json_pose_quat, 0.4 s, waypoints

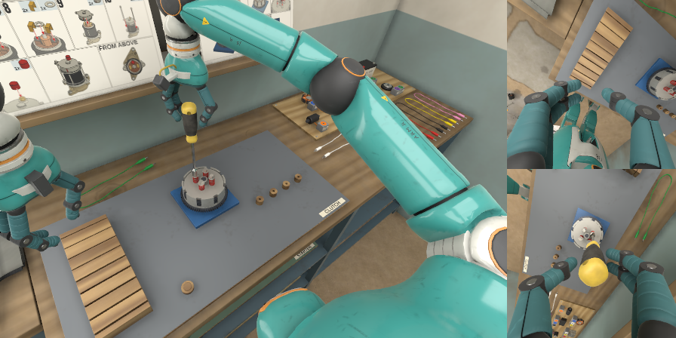R 594 -89 314, -1 -1 -100, 89 47 -1, 42, tips 0 -30 146, 12 29 147, -12 29 147. L 479 209 292, 0 0 -100, 50 -87 0, 30, tips 0 24 145, 12 -23 147, -12 -23 147. Base. Camera 130 133 692, 50 -47 -73, -60 -79 9
{"right": {"position": [0.594, -0.089, 0.314], "rotation": [0.001, -0.517, -0.856, 0.006], "gripper": 0.042, "thumb": [0.000, -0.030, 0.146], "index": [0.012, 0.029, 0.147], "middle": [-0.012, 0.029, 0.147]}, "left": {"position": [0.479, 0.209, 0.292], "rotation": [0.000, -0.967, -0.256, 0.002], "gripper": 0.030, "thumb": [0.000, 0.024, 0.145], "index": [0.012, -0.023, 0.147], "middle": [-0.012, -0.023, 0.147]}, "base": [0.000, 0.000, 0.000]}

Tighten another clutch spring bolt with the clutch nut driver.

{"right": {"position": [0.593, -0.088, 0.313], "rotation": [0.000, -0.518, -0.856, 0.006], "gripper": 0.035, "thumb": [0.000, -0.025, 0.146], "index": [0.012, 0.024, 0.147], "middle": [-0.012, 0.023, 0.147]}, "left": {"index": [0.012, -0.022, 0.147]}}
